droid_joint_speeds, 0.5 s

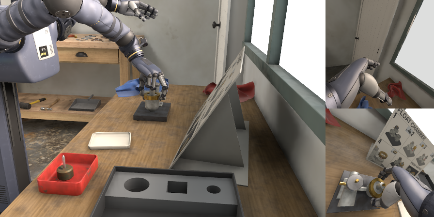R joints 113 21 -119 106 68 -75 110, 553 -82 88, 0 -1 -100, 93 -37 0, 65, tips 15 6 124, 24 87 125, 6 87 125, -10 41 62, -22 40 56. L joints -24 133 49 142 55 -93 172, 489 242 346, 86 -15 -50, -30 -93 -23, 96, tips 15 12 123, 21 -106 124, 4 -106 125, -13 -107 122, -28 -104 102. Torso joints 572. Base. Camera 719 -1099 396, -12 94 -33, 99 13 1

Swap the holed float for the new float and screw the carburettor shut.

[0.07, 0.41, -0.15, 0.02, 0.28, 1.19, -1.99, 0.32, 0.000, 0.000, 0.000, 0.000, 0.000, 0.000, 0.000, 0.000, 0.000, 0.000, -0.003, 0.007, 0.000, 0.001, 0.006, 0.00, -0.01, 0.00, 0.00, 0.00, 0.00, -0.01, 0.00, 0.000, 0.000, 0.000, 0.000, 0.000, 0.000, 0.000, 0.000, 0.000, 0.000, 0.000, 0.000, 0.000, 0.000, 0.000, -0.002, 0.000, 0.000, 0.000]
